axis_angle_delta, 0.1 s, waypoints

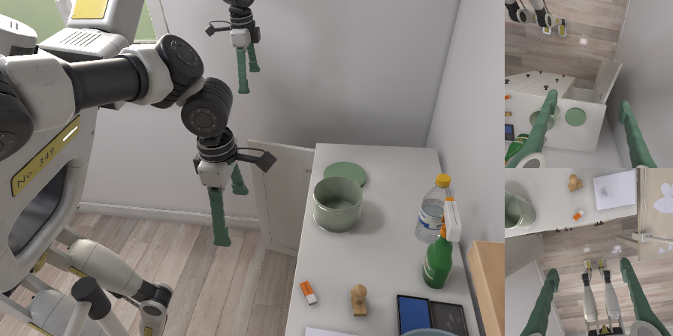R 513 9 1105, 0 0 -100, 0 -100 0, 124. L 431 520 1142, 0 0 -100, 0 100 0, 124. Camera 729 -461 1644, -25 73 -64, 97 23 -11

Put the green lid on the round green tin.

stay
